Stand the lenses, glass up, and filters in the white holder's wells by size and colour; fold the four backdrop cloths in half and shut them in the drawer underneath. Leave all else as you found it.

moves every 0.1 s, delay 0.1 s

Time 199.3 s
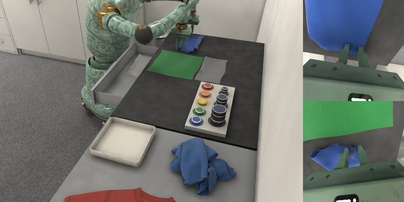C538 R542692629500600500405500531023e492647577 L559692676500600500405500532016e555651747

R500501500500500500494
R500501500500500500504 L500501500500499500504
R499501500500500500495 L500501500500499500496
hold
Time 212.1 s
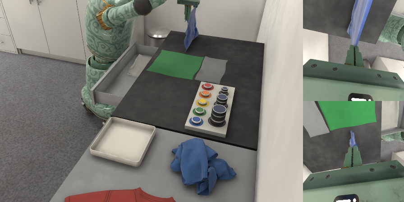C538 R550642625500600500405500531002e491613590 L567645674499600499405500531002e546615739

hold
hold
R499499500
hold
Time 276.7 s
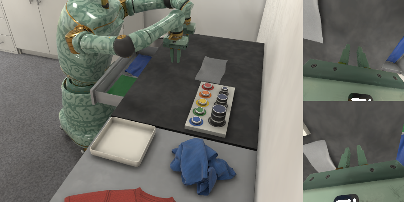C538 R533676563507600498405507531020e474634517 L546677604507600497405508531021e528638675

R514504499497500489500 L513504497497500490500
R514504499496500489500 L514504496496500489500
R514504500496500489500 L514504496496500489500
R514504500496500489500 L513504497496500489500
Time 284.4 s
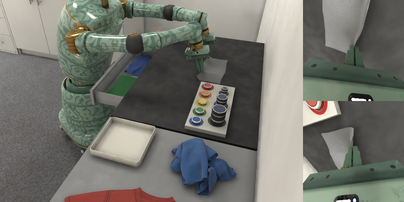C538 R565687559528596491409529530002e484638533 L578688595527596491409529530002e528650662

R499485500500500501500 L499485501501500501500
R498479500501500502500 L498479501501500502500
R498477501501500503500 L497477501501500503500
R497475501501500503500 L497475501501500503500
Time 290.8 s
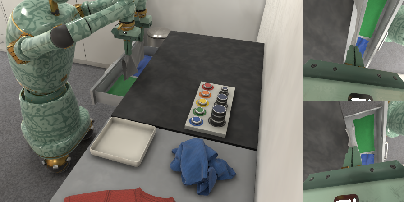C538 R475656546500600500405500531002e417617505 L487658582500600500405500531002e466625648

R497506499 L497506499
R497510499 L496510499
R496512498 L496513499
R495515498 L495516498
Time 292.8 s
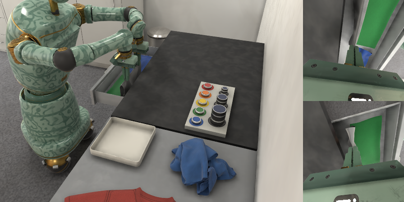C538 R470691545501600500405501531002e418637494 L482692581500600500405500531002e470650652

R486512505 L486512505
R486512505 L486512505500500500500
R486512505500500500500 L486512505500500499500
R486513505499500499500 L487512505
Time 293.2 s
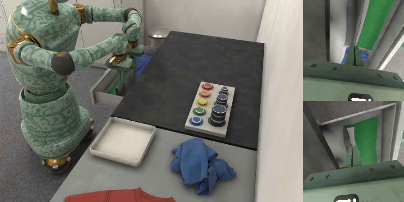C538 R463698547502600500405502531002e416641491 L475699584502600499405502531002e470654656

R487513504 L487513504
R487513504 L487514504
R487513504 L487513504499500499500
R486513505500500499500 L487513505
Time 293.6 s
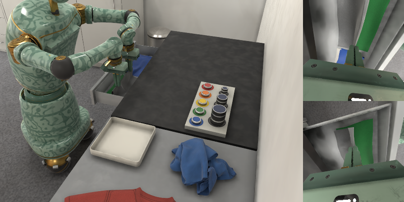C538 R458703549503600499405503531002e415644490 L471704585503600499405503531002e470657657

R486513505 L487513505
R487513504 L486513504
R487512504 L486513504
R487512505500500499500 L488512505500500499500
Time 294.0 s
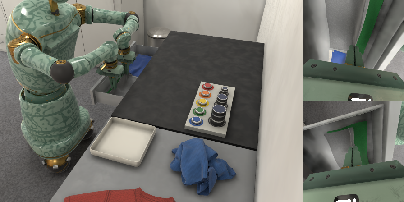C538 R452710551504600499405504531002e414648489 L464711587504600499405504531002e469662660

R488511505 L489511504
R490510503 L490509503e498511502
R492508502 L492507503e498510502
R494505502 L494506502e499505502
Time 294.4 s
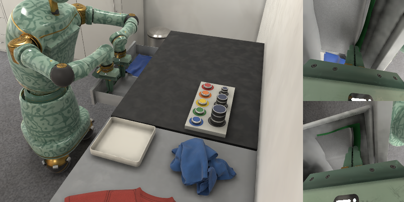C538 R448714552505600499405505532002e414651488 L460715588505600499405505531002e469665660

R496504502 L496505502
R498503501500500500500 L498503501
L499500500
hold
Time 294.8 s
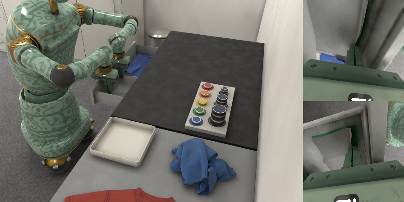C538 R446716553505600499405505531002e414652488 L459718589504600499405505531002e468666661

L499499500
hold
hold
R499499500500500500513 L500499500500501499513
R500499500
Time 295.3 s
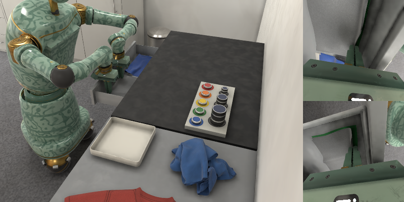C538 R446716553505600499405505531015e414652488 L458717589505600499405505531008e468666661

R500499500 L499499500500500500500
hold
L500499500
R500498500 L500498500
hold
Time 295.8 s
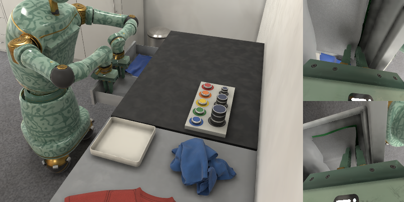C538 R446716553505600499405505531015e414652488 L458717589505600499405505531015e468666661

R500498500 L500498500
hold
hold
hold
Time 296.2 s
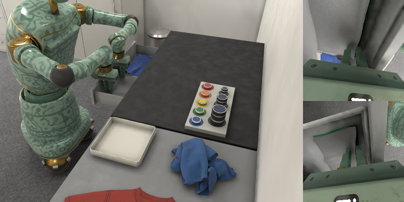C538 R447716553505600499405505531015e414652488 L459717589505600499405505531015e468666661

hold
hold
R499499500
R498499500
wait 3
R500496500 L499496500
R500491500 L499491500
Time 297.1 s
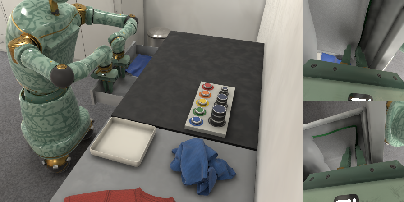C538 R446715553505600499405505531015e414651488 L459717589505600499405505531015e469665661

R500485500 L500487500
R500481499 L500483500
R500477499500500501500e499490499 L500479501500500501500
R500473499 L500475501
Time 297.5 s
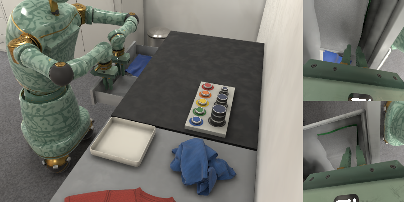C538 R446709552505600499405505531015e413647487 L459710589505600498405505531015e469660661

R500470498500500502500 L500473501500500501500
R500468498501500502500 L498472501501500502500
R501467497501500502500 L496472503501500503500
R501467496500500502500 L493476506501500503500
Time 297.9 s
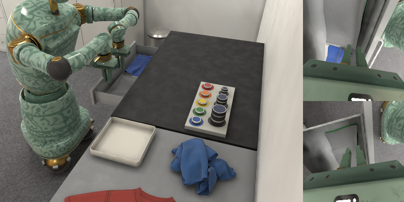C538 R447695552502600500405502531015e412639487 L458699590502600499405502531015e470650661

R501470495500500502500 L490483509
R501473493 L486488511501500501500
R501477492 L485493511e499496507
R501481492 L486497510500500501500
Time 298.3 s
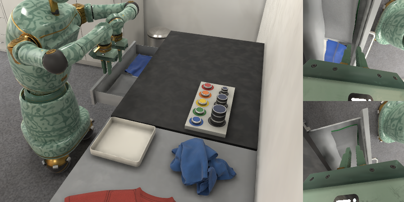C538 R447684549500600500405500531015e410634487 L454692593500600500405500531015e470645663

R501486494 L489498509
R500490496 L492498506
R500494498 L496499503
hold
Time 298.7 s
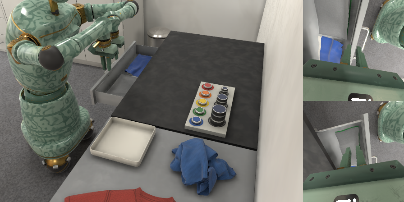C538 R447677547500600500405500531015e408630486 L449691597499600500405499531015e469645666

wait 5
L499500500
hold
hold
L499499500
hold
L497499501501500501497
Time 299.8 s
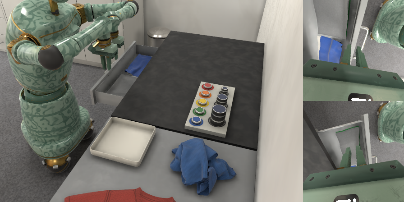C538 R448677546500600500405500531015e408629486 L449691597499600500405499531015e469645666

L494500504
L490501508500500501496
L485502512500500502500
L481503514501500502494
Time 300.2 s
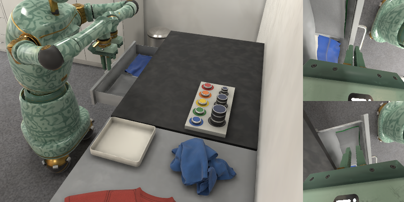C538 R448677546500600500405500531015e408629486 L446692599497600500405497531006e469644668

L479505515502500502500
L480509514501500502500
L482514512
L486518510
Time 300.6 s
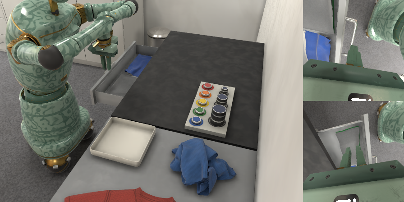C538 R448677546500600500405500531015e408629486 L437695605495600502405495531000e468646671

L490521507
L494523504500500499500e500522500
L497523501
L500521500499501499500
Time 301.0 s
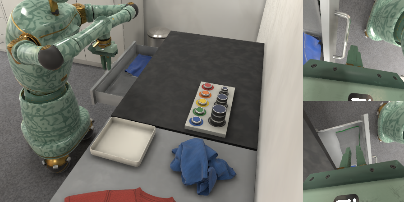C538 R448677546500600500405500531015e408629486 L434704608495600502405495531000e468652671

L502517499499500498500
L503512499499500497500
L504508498499500497500
L503505499
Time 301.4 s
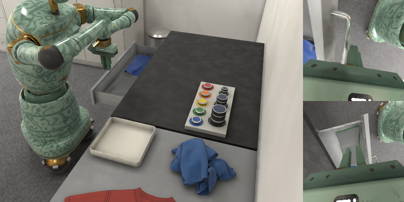C538 R448677546500600500405500531015e408629486 L435712607499600501405498532000e468660671

hold
hold
L500499500
hold
L501499500
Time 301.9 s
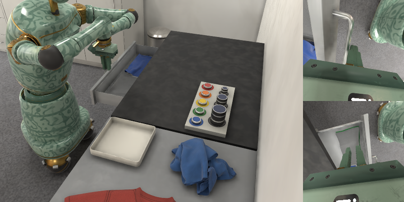C538 R448677546500600500405500531015e408629486 L436713607499600500405499531000e468660671

L503499499500500499500
L506500498499500498500
L509500497499500498500
L513500495499500497500
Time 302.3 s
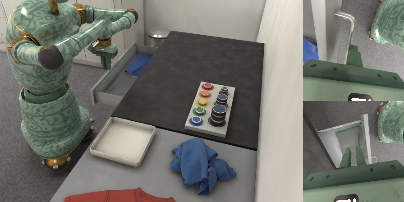C538 R447677546500600500405500531015e408629486 L437713606501600500405501531000e468660672

L517500494499500497500
L519500493499500496500
L521501493499500496500
L521501493498500496500
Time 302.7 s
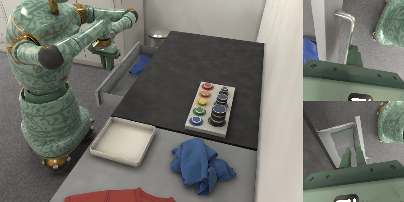C538 R448677547500600500405500531015e408629486 L446713604506600499405506531000e467660672

L521501493498500495500
L521501493498500495500e499507499
L521501492498500494500e499507499
L522500492498500494500e499505499
